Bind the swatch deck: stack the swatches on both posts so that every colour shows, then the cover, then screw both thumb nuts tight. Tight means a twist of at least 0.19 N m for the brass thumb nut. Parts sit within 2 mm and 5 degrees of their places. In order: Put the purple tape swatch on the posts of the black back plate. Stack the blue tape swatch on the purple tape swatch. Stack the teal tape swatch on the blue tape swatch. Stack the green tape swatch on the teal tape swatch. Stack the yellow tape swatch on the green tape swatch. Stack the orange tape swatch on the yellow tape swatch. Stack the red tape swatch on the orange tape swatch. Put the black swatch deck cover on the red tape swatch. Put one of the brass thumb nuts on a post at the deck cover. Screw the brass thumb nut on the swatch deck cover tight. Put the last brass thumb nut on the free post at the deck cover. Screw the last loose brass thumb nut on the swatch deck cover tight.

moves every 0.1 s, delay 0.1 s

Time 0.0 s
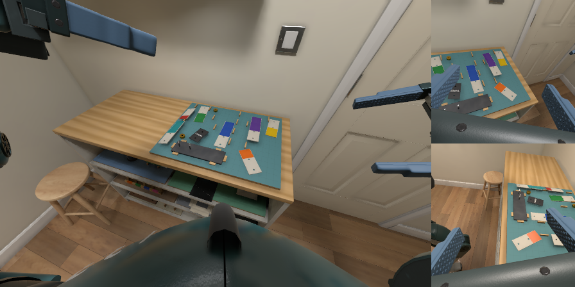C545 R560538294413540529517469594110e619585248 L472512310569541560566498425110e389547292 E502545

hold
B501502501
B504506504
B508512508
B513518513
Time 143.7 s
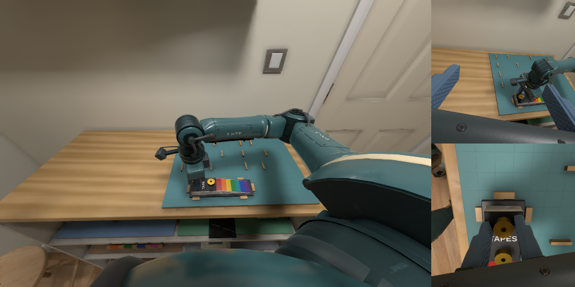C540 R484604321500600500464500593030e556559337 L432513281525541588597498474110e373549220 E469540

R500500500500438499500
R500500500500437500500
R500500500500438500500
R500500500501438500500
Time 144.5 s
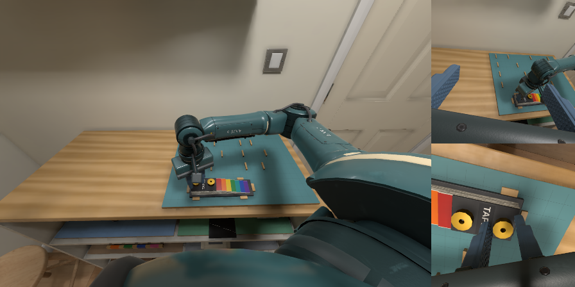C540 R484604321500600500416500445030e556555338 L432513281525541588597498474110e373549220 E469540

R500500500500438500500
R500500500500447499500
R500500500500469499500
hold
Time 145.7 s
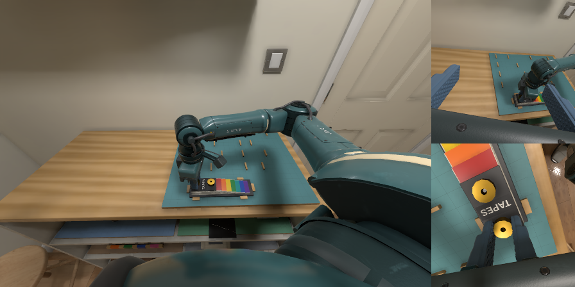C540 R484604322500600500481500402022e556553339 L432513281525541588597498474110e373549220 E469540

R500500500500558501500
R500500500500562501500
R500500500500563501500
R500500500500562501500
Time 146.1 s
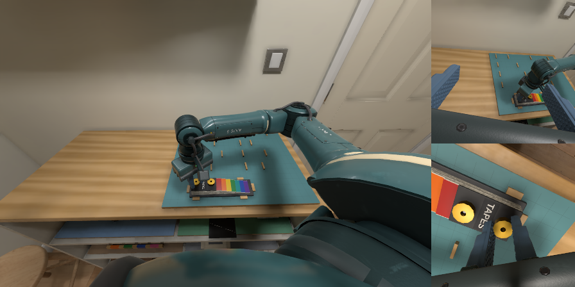C540 R484604322500600500416500447022e556554338 L432513281525541588597498474110e373549220 E469540

R500500500500563501500e500503499
R500500500500562501500
R500500500500563502500
R500500500500563502500
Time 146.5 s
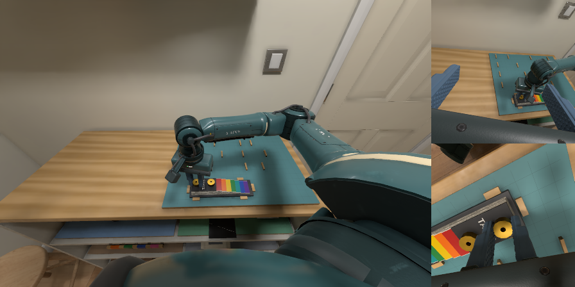C540 R484605322501600500405501532022e556556338 L432514281525541588597498474110e373549220 E469540

R500500500500563501500
R500500500500563501500e500504499
R500500500500562501500
R500500500500562501500
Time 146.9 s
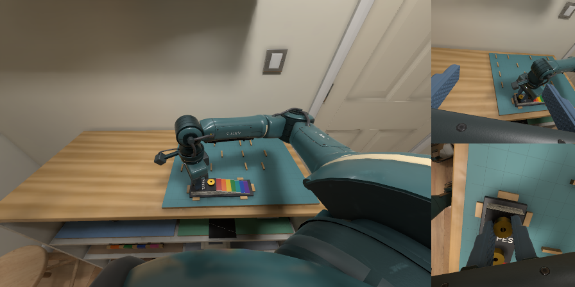C540 R484605322500600500466500594022e556558338 L432514281525541588597498474110e373549219 E469540

R500500500500562501500
R500500500500563501500
R500500499500563501500e500503499
R500500499500563500500
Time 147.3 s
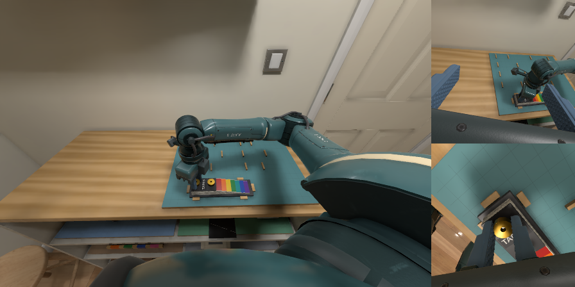C540 R484605322500600500552500585022e556561337 L432514281525541588597498474110e373549220 E469540

R500500499500562501500
R500500499500562501500
R500500499499562501500
R500500499499562501500
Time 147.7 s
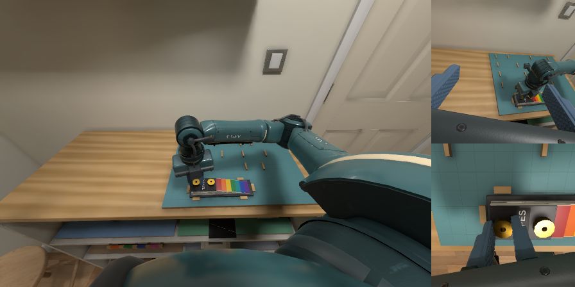C540 R484605322500600501599500514022e556563336 L432514281525541588597498474110e373549219 E469540

R500500499499550501500
R500500499500533501500e501501500
R500500499500523501500
R500500499500521501500
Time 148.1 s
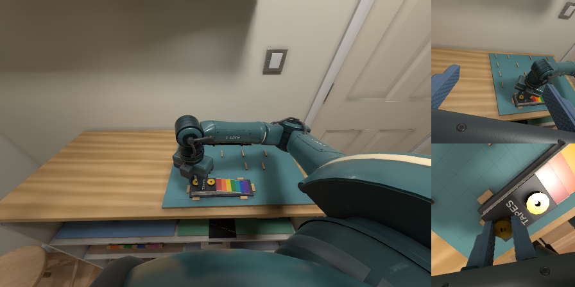C540 R484605322500600500588500453022e555565336 L432513281525541588597498474110e373549219 E469540

R500500499500521501500
R500500499500520501500
R500500499500513501500
hold
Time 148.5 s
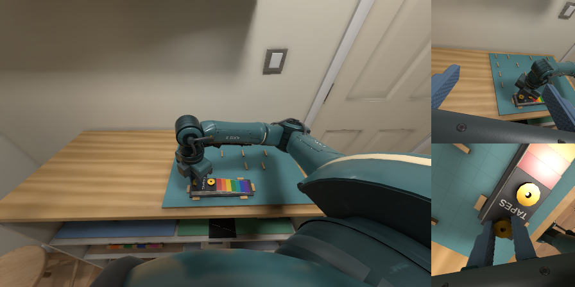C540 R484605321500600500571500429022e556566336 L432513281525541588597498474110e373549220 E469540

R500500499500501500500
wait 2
R500500499500499500515
R500500499500499500509
hold
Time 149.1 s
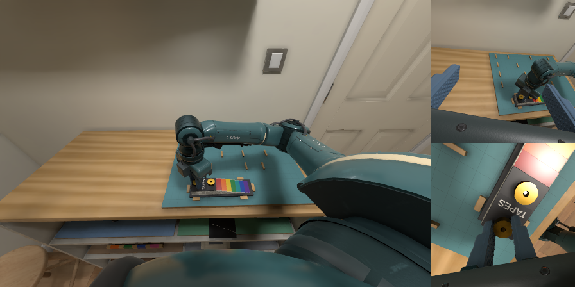C540 R484605321500600500569500428022e555566335 L432513281525541588597498474110e373549220 E469540

hold
hold
hold
R500500501500498500500
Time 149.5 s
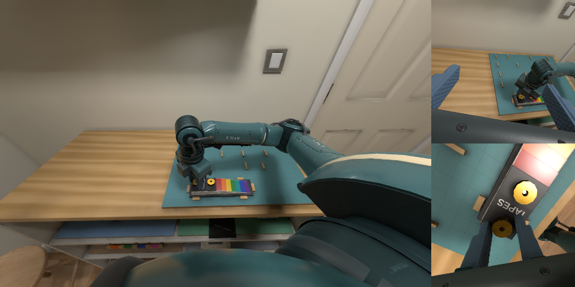C540 R484605321500600500569500428031e555566336 L432513281525541588597498474110e373549220 E469540

R500500501500480500500
R500500500500457500500
R500500500500442500500
R500499500501438500500
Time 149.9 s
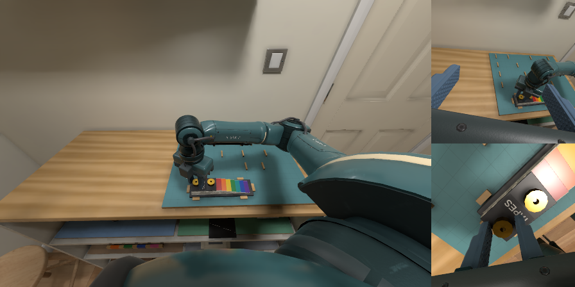C540 R484605321500600500592500460031e556565336 L432513281525541588597498474110e373549220 E469540

R500500500501437500500
R500500500500437499500
R500500500500437499500
R500500500500437500500
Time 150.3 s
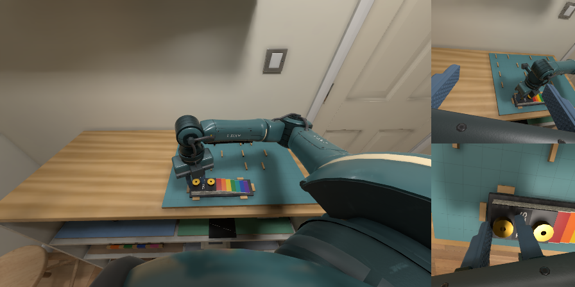C540 R484605321500600500588500547031e556562337 L432513281525541588597498474110e373549220 E469540

R500500500500437500500
R500500500500438500500
R500500500501438500500
R500500500501438500500
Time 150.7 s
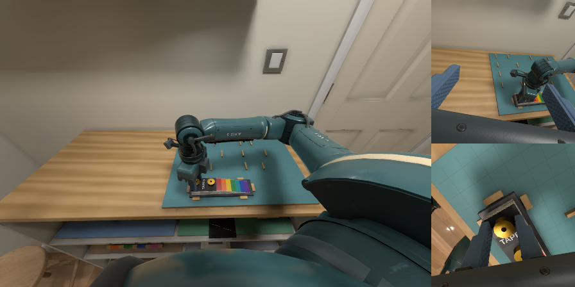C540 R484605321500600500519500598031e556560337 L432513281525541588597498474110e373549220 E469540

R500500500500437499500
R500500500500438499500
R500500500500438500500
R500500500500438500500
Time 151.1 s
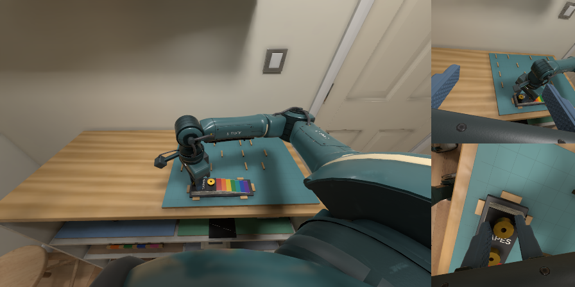C540 R484605321500600500436500576031e556558338 L432513281525541588597498474110e373549220 E469540

R500500500500437499500
R500500500501437499500
R500500500501437500500
R500500500500438500500
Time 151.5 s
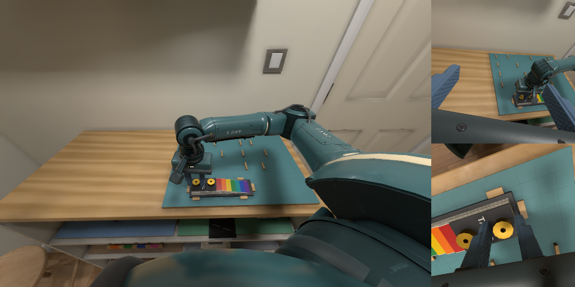C540 R484605321500600500400500497031e556556338 L432513281525541588597498474110e373549220 E469540

R500500500500438499500
R500500501500437499500
R500500500500437499500
R501500500500439499500
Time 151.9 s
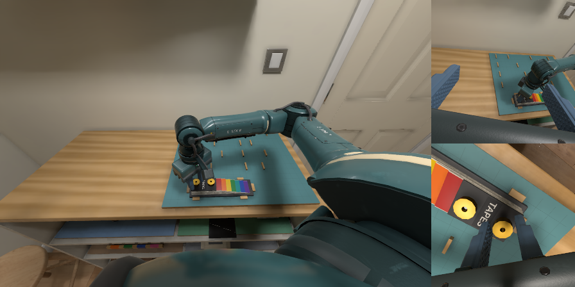C540 R484605322500600500439500420031e556554338 L432513281525541588597498474110e373549220 E469540

R500500500500458500500
R500500500500481500500
hold
hold
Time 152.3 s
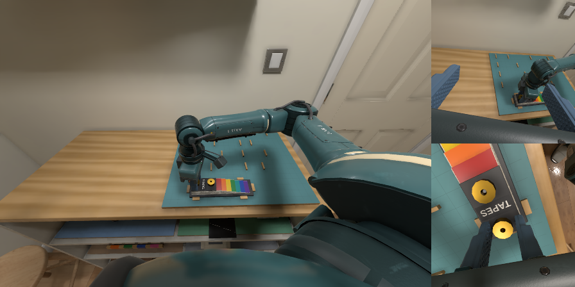C540 R484605321500600500484500401031e557553339 L432513281525541588597498474110e373549220 E469540

R500499500500500500478
hold
hold
hold
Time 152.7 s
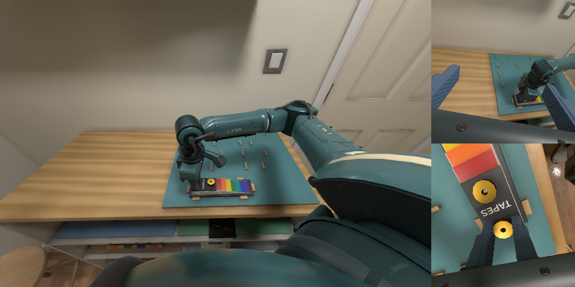C540 R484605321500600500484500401023e556553339 L432513281525541588597498474110e373549220 E469540

R500500500500502500500
R500500500500520501500
R500500500500542501500e501499500
R500500500500556501500
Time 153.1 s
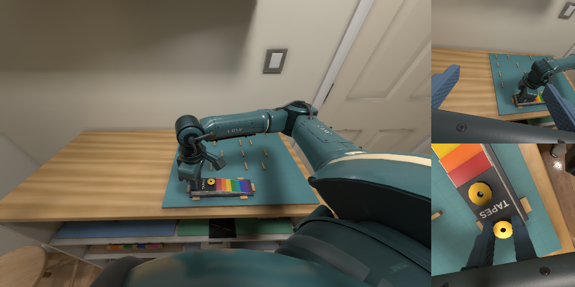C540 R484605322500600500467500406022e557553339 L432513281525541588597498474110e373549220 E469540

R500500500500560501500
R500500500500560501500
R500500500500560501500
R500500500500560501500
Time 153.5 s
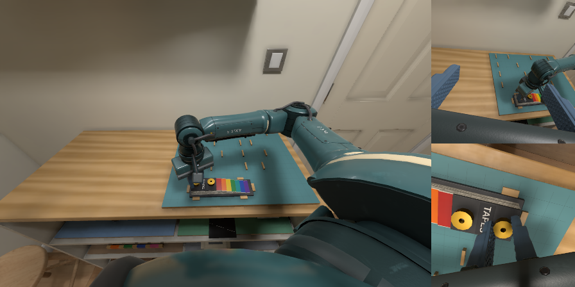C540 R484604321500600500407500462022e556554338 L432513281525541588597498474110e373549220 E469540

R500500500500559501500
R500500500500560501500
R500500500500560502500
R500500500500560502500e502502499
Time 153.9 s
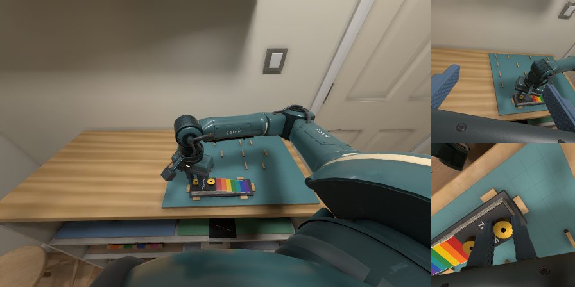C540 R484604321501600500411501545022e556556338 L432513281525541588597498474110e373549220 E469540

R500500500500558501500
R500500500500541501500
hold
hold
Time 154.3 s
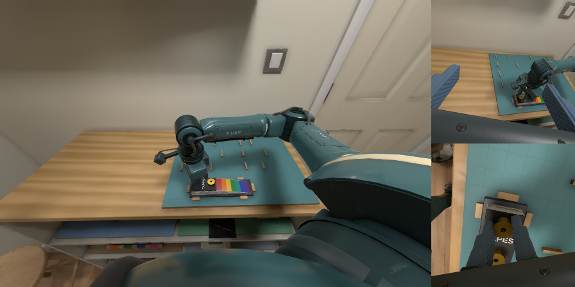C540 R484605321500600500459500591022e556558338 L432513281525541588597498474110e373549220 E469540

hold
R500500500500512500500
R500500500500525500500
R500500500500531501500
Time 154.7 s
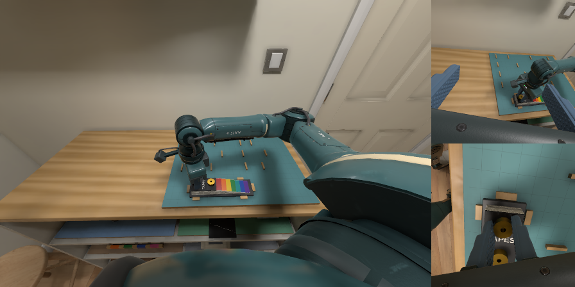C540 R483605321500600500470500595022e556558338 L432513281525541588597498474110e373549220 E469540

R501500500500530501500
R501500500500530500500
R501500500500530500500
R500500499500530500500
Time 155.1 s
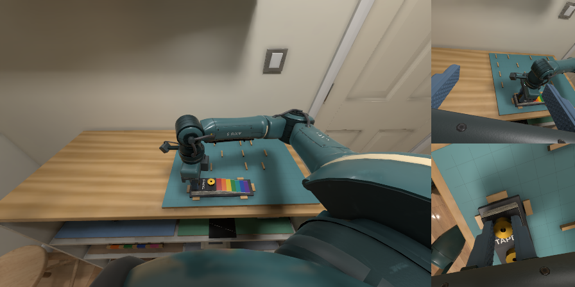C540 R484605322500600500513500599022e556559337 L432513281525541588597498474110e373549220 E469540

R500500499500530500500
R500500499500531500500
R500500499500530500500
R500500499500530500500
